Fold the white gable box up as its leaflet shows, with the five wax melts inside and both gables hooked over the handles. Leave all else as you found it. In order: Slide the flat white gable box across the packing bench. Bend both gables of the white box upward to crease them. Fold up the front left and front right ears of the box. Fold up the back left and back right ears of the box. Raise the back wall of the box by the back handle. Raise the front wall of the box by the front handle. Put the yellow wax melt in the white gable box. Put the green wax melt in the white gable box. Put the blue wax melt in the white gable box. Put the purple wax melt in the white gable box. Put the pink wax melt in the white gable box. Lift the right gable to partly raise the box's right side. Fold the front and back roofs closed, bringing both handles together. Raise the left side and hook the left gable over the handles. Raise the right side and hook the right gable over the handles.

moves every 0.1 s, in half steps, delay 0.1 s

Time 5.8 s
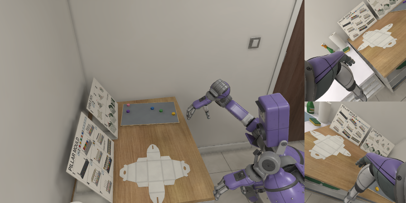C533 R565691500500600500400500500096t515488623i521606624m504606625r487607622e614692551 L577700383500600500600500500096t515512623i521394624m504394625r487393622e634703339

hold
R500498500 L500498500
R500492500e498494499 L500492500e495498503
R503482500e500488497 L503482500e492492504
R503474500e501480496 L503474500e493484505
R503468500e504472495 L502468501e495476506
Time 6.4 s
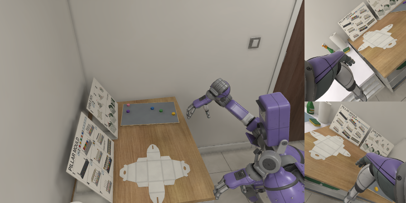C533 R565689500500600500400500500096t515488623i521606624m504606625r487607622e614691551 L578698383500600500600500500096t515512623i521394624m504394625r487393622e633702339

R500460500e504466495 L500460500e494470508
R502454501e507458495 L503452500e494464508
R503448500e508452493 L503448500499500502500e497458507
R501448498e508452493 L500450500e499458507
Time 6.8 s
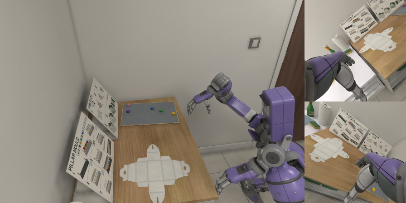C533 R565680500500600500400500500096t515488623i521606624m504606625r487607622e615683550 L578689383500600500600500500096t515512623i521394624m504394625r487393622e632696341

R498450499500500503500e511452496 L500452500e503456505
R500462500e510460500 L500462500e506462502
R502458501e510458498 L499458502e505460504
R500462500e510460498 L499462502e505464504
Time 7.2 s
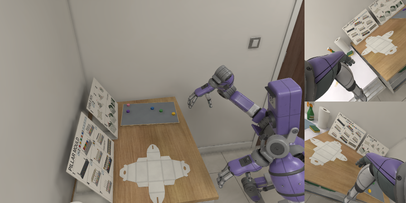C533 R566670500499600500400499500096t515488623i521606624m504606625r487607622e617673548 L578679383499600500600501501096t515512623i521394624m504394625r487393622e632686342

R500466500e507464498 L500466500e503468503
R500464500e507460498 L500462500e505464504
R500456500e510454498 L500456500e505458504
R500456500e508454496 L500456500e505458504
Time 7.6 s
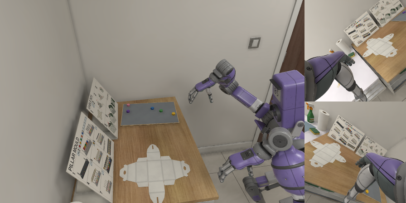C533 R566661500499600500400499500096t515488623i521606624m504606625r487607622e619664548 L578670383499600500600501500096t515512623i521394624m504394625r487393622e633678343

R498456499e508454496 L500456500e503458505
R498458499e510454498 L500458500e505460504
R499462502e507458498 L498462499e505462504
R500460500e507460498 L498460499e505462504
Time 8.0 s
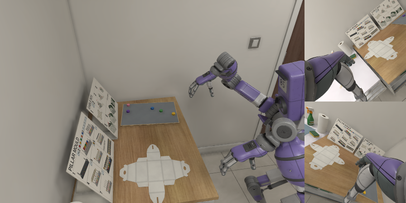C533 R565652500499600500400499500096t515488623i521606624m504606625r487607622e621654547 L578661383499600500600501500096t515512623i521394624m504394625r487393622e633669344

R500456500e507456495 L499456502e501460506
R500458500e507458495 L500458500e501462506
R499462502e505462497 L500462500e501466506
R498462499e505460497 L500462500e502464504
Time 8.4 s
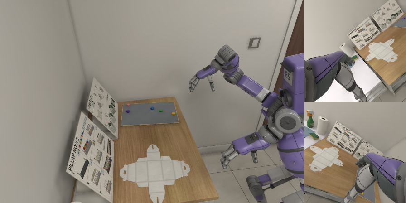C533 R566643500499600500400499500096t515488623i521606624m504606625r487607622e622645546 L578652383499600500600501500096t515512623i521394624m504394625r487393622e634660345

R500462500e505460497 L500460500e502464504
R500462500e505462497 L500462500e501464506
R500464500e504464495 L499464502e499468504
R500466500e504464495 L497466500e499468504
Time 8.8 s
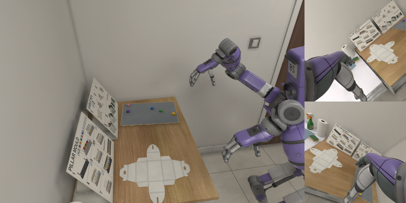C533 R565634500499600500400499500096t515488623i521606624m504606625r487607622e624636545 L578643383499600500600501500096t515512623i521394624m504394625r487393622e634652346

R500466500e504464495 L498466499e499470504
R500468500e503466497 L500468500e499472504
R500462500e504462495 L500462500e499466504
R499464502e504462495 L500464500e500466503
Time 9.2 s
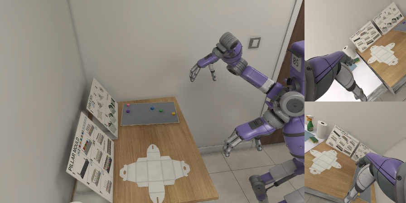C533 R565627500499600500400499500096t515488623i521606624m504606625r487607622e624629545 L578636383499600500600501500096t515512623i521394624m504394625r487393622e634646348

R500468500e503466497 L500468500e499472504
R498464499e503462497 L500464500e498468506
R498460499e505458497 L500458500e499462504
R499460502498500499500e505458497 L500458500e501462506
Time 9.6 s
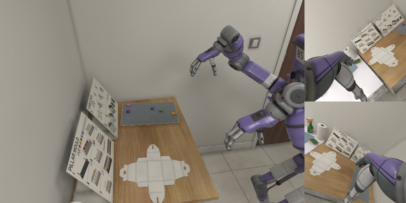C533 R565619500499600500400499499096t515488623i521606624m504606625r487607622e625621544 L578628383499600500600501500096t515512623i521394624m504394625r487393622e633639349

R499466502e504462498 L499466502e502466504
R500472500e504466501 L499474502e506470499
R498480499e504474501 L498480499e506476499
R499492502501500498500e502486501 L498492499501500498500e503490500
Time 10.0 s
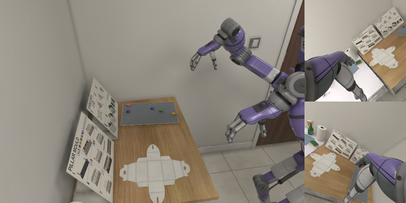C533 R565611500499600499400499499096t515488623i521606624m504606625r487607622e626612544 L578620383499600500600501500096t515512623i521394624m504394625r487393622e634631349

R499498502
hold
hold
hold
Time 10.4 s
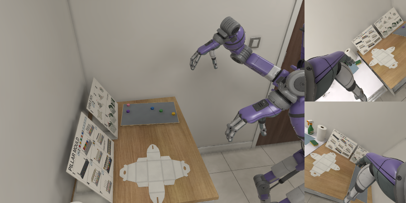C533 R565611500500600500400500499096t515488623i521606624m504606625r487607622e626611544 L577620383500600500600500500096t515512623i521394624m504394625r487393622e634630349

hold
hold
Re512484504
Re525470510
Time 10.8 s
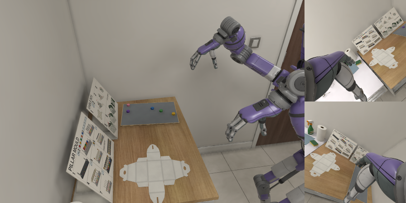C533 R565611500500600500400500499096t515488623i521606624m504606625r487607622e627611544 L577620383500600500600500500096t515512623i521394624m504394625r487393622e634629349

Re530466511
R501498498e529466508
Re529464506
Re529466506
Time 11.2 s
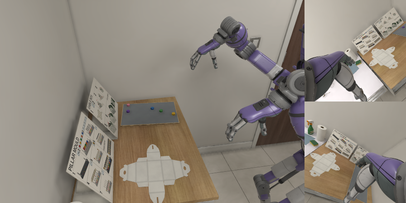C533 R565611500500600500400500499096t515488623i521606624m504606625r487607622e632604546 L578620383500600500600500500096t515512623i521394624m504394625r487393622e634630350

Re529466503
Re526470500
hold
hold
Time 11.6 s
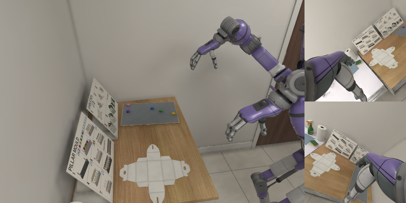C533 R565611500500600500400500499096t515488623i521606624m504606625r487607622e638597546 L577620383500600500600500500096t515512623i521394624m504394625r487393622e634630350

hold
hold
B503498501
B511493504
B521486507
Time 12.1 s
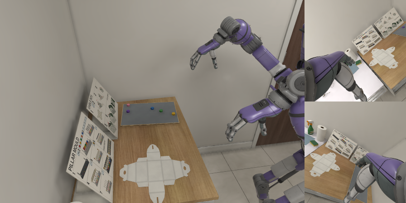C533 R565610500500600500400500499096t515488623i521606624m504606625r487607622e638596546 L577619383500600500600500501096t515512623i521394624m504394625r487393622e634630350

B531480510
B540475513
B547471516
B551468518
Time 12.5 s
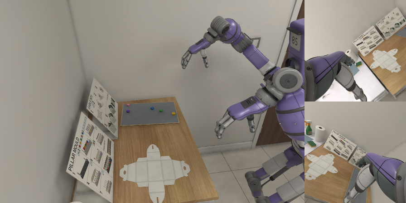C533 R551610504500600500400500497096t515488623i521606624m504606625r487607622e623596552 L567619387500600500600500503096t515512623i521394624m504394625r487393622e624630355

B552467518
L500500500 B553466518
B552467517
B548469516
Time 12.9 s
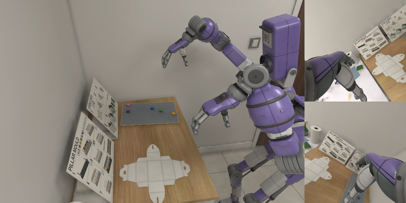C533 R526611509500600500400500491096t515488623i521606624m504606625r487607622e595596562 L548619394500600500600500509096t515512623i521394624m504394625r487393622e607630365

B542474514
B535478512
B526483509
B516489506
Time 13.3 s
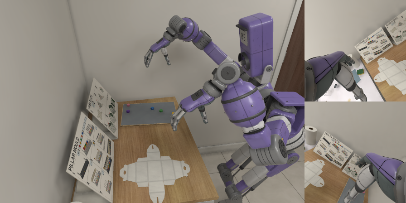C533 R504611513500600500401500487096t515488623i521606624m504606625r487607622e571596568 L531620399500600500599500513096t515512623i521394624m504394625r487393622e592630373

B507496503
hold
R505496497
hold
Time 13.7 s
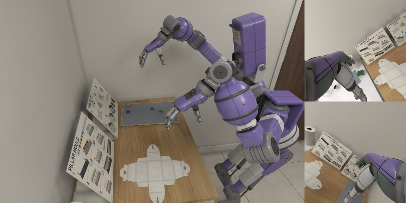C533 R499611514500600500401500486096t515488623i521606624m504606625r487607622e566596570 L528620400500600500599500514096t515512623i521394624m504394625r487393622e589629374

hold
hold
hold
hold
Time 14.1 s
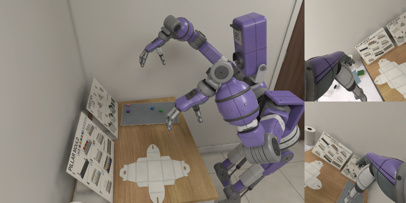C533 R499611514500600500401500486096t515488623i521606624m504606625r487607622e566596570 L528620400500600500599500514096t515512623i521394624m504394625r487393622e589630374

Lm500501500
Li498500500m500515500r500508501
Li496500500m500547485r500538496
Li495500500m501555465r502563471
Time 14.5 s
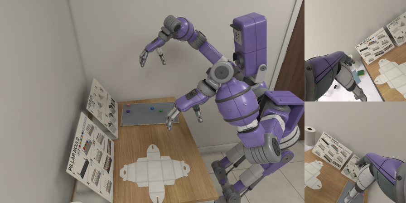C533 R499610514500600500401500486096t515488623i521606624m504606625r487607622e566596570 L528620400500600500599500514096t515512623i521394624m504398625r488395622e589630374

Lm502542453r502553450
Li498500500m502517464r503527454
Lr501505473
hold
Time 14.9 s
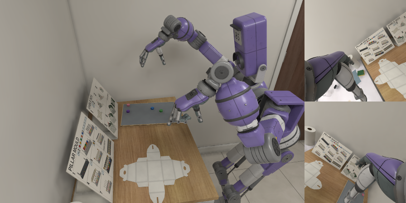C533 R499610514500600500401500486096t515488623i521606624m504606625r487607622e566596570 L528620400500600500599500514072t515512623i516396624m506455580r490460577e589630374

Lr500499495
Rm500499500
Ri498500500m500485500r500492501 Lr500500499
Ri496500500m500453485r500462496
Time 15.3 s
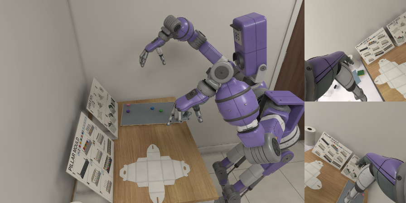C533 R499610514500600500401500486096t515488623i521606624m504606625r487607622e566596570 L528620400500600500599500514072t515512623i515394624m506456574r490459566e589630374

Ri495500500m501445465r502437471
Rm502458453r502447450
Ri498500500m502482464r503473454
Rm501495483r501495473
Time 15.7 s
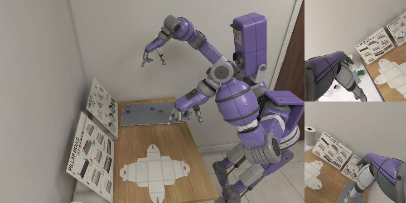C533 R499610514500600500401500486074t515488623i516605624m505548592r489544594e566596570 L528620400500600500599500514072t515512623i515394624m506456574r490460566e589630374

Rm501499495r500500491
Rr500501495
Rm500500499
R499504494497500497500
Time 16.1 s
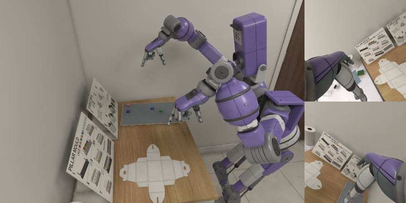C533 R499610514500600500401500486072t515488623i515605624m506544575r490540567e566596570 L528620400500600500599500514072t515512623i515394624m506456574r490460566e589630374

R501512486492498494500
R503520474486496491500
R505528465482496488500
R507534457477496484500
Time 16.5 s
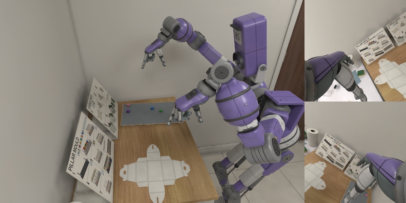C533 R500614509505600493401504484072t515488623i515605624m506544574r490541566e564599569 L528620400500600500599500514072t515512623i515394624m506456574r490460566e589630374

R510536446471494479500
R514538439465496474500
R519540433460496467500
R522538428455498461500
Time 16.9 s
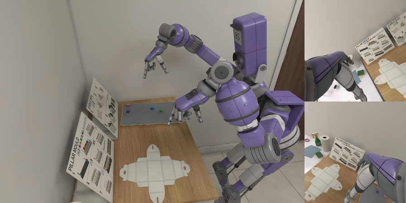C533 R503620498520595474403514479072t515488623i515606624m506544574r490541566e560604569 L528620400500600500599500514072t515512623i515394624m506456574r490460566e589629374

R526532426451500455500
R528524427448502450500
R528516430444506442500
R523506436441508434500
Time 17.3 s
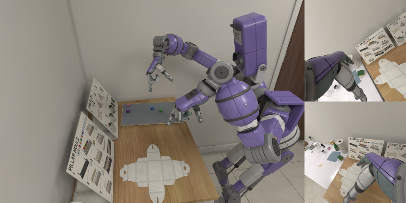C533 R509626482547569445412535470072t515488623i515606624m506544574r490540566e554614568 L528620400500600500599500514072t515512623i515394624m506456574r490460566e589629374

R516494449441510429500
R506488458439514420500
R490484474440516412500
R471484492442518406500
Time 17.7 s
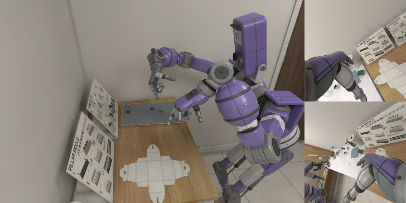C533 R513623469562508422435561454072t515488623i515606624m506543574r490540566e550630568 L528620400500600500599500514072t515512623i515394624m506456574r490460566e589629374

R451486509441518398500
R436488528438518396500
R428484544434522400500
R429480553437528410500
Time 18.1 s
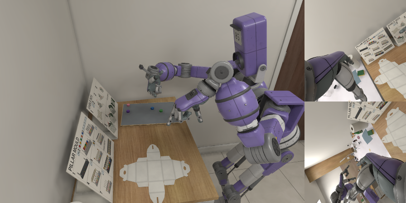C533 R503617470530437429478568430072t515488623i515606624m506543574r490540566e550649570 L528620400500600500599500514072t515512623i515394624m506456574r490460566e589630374

R440482555448532422500e528556526
R452498549460532426500e529538528
R463522542471528428500e530530530
R476550532482520426500
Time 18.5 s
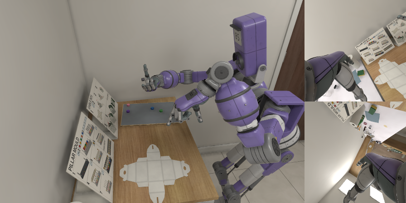C533 R487613482469414460495544410072t515488623i515606624m506543574r490540566e556662575 L528620400500600500599500514072t515512623i515394624m506456574r490460566e589630374

R492574522494514425500
R506594515502510422500e529526524
R514606514506506420500e528524520
R514620521507504415500e526524516
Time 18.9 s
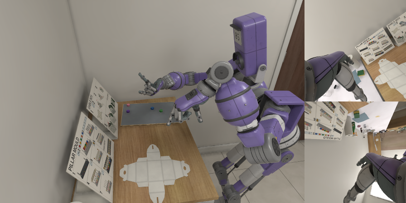C533 R483629488423443472506537407072t515488623i515606624m506544574r490540566e563668580 L528620400500600500599500514072t515512623i515394624m506456574r490460566e589630374

R507624536505508411500e522522510
R504626552500514408500e519522505
R506622562496520407500e516522503
R515616567493522407500e514522501
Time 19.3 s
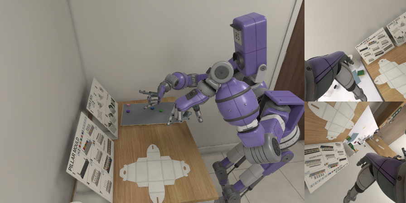C533 R485658496403504477523530407072t515488623i515606624m506544574r490540566e568673583 L528620400500600500599500514072t515512623i515394624m506456574r490460566e589629374

R530604565492522411500e514520499
R542592560494520415500e514520499
R554578554495518421500e513518497
R562566548495514427500e513518500
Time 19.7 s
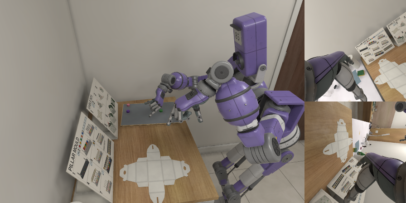C533 R492684511423563489522509403072t515488623i515606624m506544574r490540566e572678583 L528619400500600500599500514072t515512623i515394624m506456574r490460566e589629374

R563552543496512432500e513516500
R561538539498510439500e511514499
R558528534499508448500e508510499
R550522530500506456500e508510499
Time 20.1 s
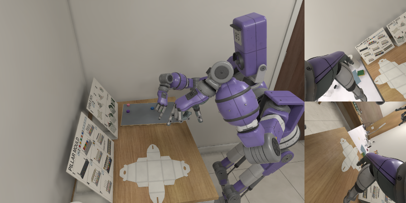C533 R507696520462592491514496401072t515488623i515606624m506544574r490540566e575681583 L528619400500600500599500514072t515512623i515394624m506456574r490460566e589629374

R545514527500504462500e508508499
R541510523499502466500e506506499
R532508518500502474500e506506499
R523504513500502482500e503506500
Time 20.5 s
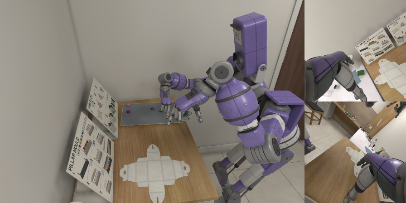C533 R518700526491599491509492401072t515488623i515606624m506544574r490540566e577683584 L528620400500600500599500514072t515512623i515394624m506456574r490460566e589629374

R515502510500500487500e501502498
R506502505
R502500501501500498500
hold
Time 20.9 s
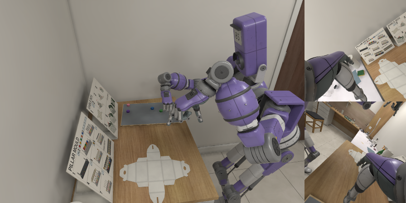C533 R522701528500600491508491401072t515488623i515606624m506544574r490540566e578684584 L528619400500600500599500514072t515512623i515394624m506456574r490460566e589629374

hold
hold
R500506500t500505501i500496501 L490538525500514500500e516512487
R500512500t500510502i500490502 L479576548502530501500e528522479
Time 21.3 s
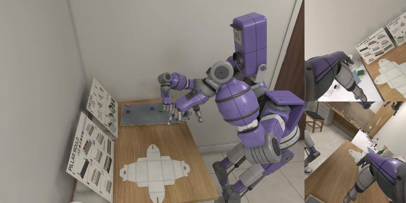C533 R522701528501600491507491401072t515488623i515605624m506543574r490540566e578684584 L528620400500600500599500513072t515512623i515394624m506456574r490460566e589629374

R498516499t500512501i500488501 L475592557502536501500e518538484
R498514499t500511500i500487496 L475590559502536501500e508548491
R500514500t500510494i500489491 L475592559502536501500e500550497
R502514501t500511488i500488484 L476590558502536501500e496550502
